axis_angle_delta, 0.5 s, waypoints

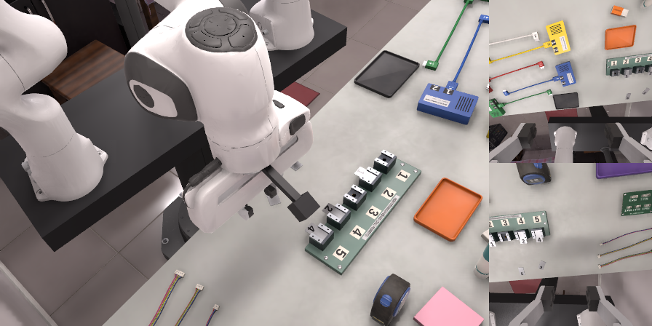R 590 -209 1028, 6 0 -100, 3 -100 0, 37. L 612 320 1137, 0 0 -100, 0 -100 0, 80. Camera 906 -428 1578, -53 35 -77, 65 75 -11

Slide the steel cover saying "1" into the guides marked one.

right position: -2.4 17.6 -5.5; rotation: 0.07 -0.89 0.45 8.1
left position: 0.0 0.0 0.0
